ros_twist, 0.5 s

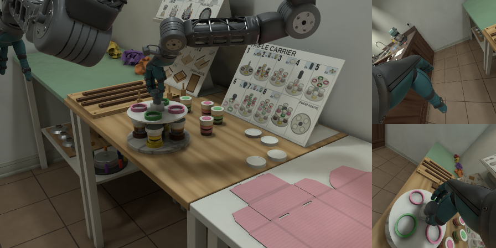R 401 -179 172, 0 -1 -100, 84 -55 0, 49, tips 15 14 124, 25 78 125, 7 78 125, -10 41 58. L 632 148 282, 0 0 -100, -100 0 0, 96, tips 15 12 123, 21 -106 124, 4 -106 125, -13 -107 122. Base. Camera -247 750 551, 46 -79 -40, -87 -50 -1

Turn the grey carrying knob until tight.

right_twist: {linear: {x: -0.003, y: 0.004, z: 0.000}, angular: {x: 0.00, y: 0.02, z: 1.94}}
right_gripper: {position: 0.051}
right_thumb: {thumb_x: 0.002, thumb_y: 0.004, thumb_z: 0.000}
right_index: {index_x: 0.000, index_y: 0.000, index_z: 0.000}
right_middle: {middle_x: 0.000, middle_y: 0.000, middle_z: 0.000}
right_ring: {ring_x: 0.000, ring_y: -0.002, ring_z: 0.009}
left_twist: {linear: {x: 0.000, y: 0.000, z: 0.000}, angular: {x: 0.00, y: 0.00, z: 0.00}}
left_gripper: {position: 0.096}
left_thumb: {thumb_x: 0.000, thumb_y: 0.000, thumb_z: 0.000}
left_index: {index_x: 0.000, index_y: 0.000, index_z: 0.000}
left_middle: {middle_x: 0.000, middle_y: 0.000, middle_z: 0.000}
left_ring: {ring_x: 0.000, ring_y: 0.000, ring_z: 0.000}
cmd_vel: {linear: {x: 0.000, y: 0.000}, angular: {z: 0.000}}
